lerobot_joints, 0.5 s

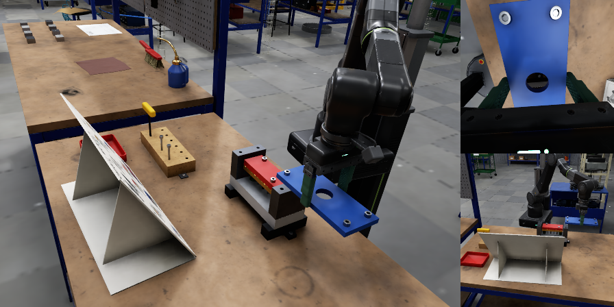R joints -56 42 61 0 78 -42, 447 454 180, 0 -1 -100, 99 14 0, 90. Torso joints 457. Base. Camera 881 934 624, -35 -78 -51, -93 37 6
{"j1.pos": -55.8, "j2.pos": 41.8, "j3.pos": 60.6, "j4.pos": -0.1, "j5.pos": 77.8, "j6.pos": -42.4, "grip.pos": 82, "t1.pos": 456.9, "forward.pos": 0.0, "left.pos": 0.0, "turn_left.pos": 0.0}

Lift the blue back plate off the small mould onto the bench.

{"j1.pos": -61.3, "j2.pos": 52.3, "j3.pos": 48.3, "j4.pos": 0.0, "j5.pos": 79.2, "j6.pos": -37.1, "grip.pos": 73, "t1.pos": 457.5, "forward.pos": -0.1, "left.pos": 0.2, "turn_left.pos": 0.0}
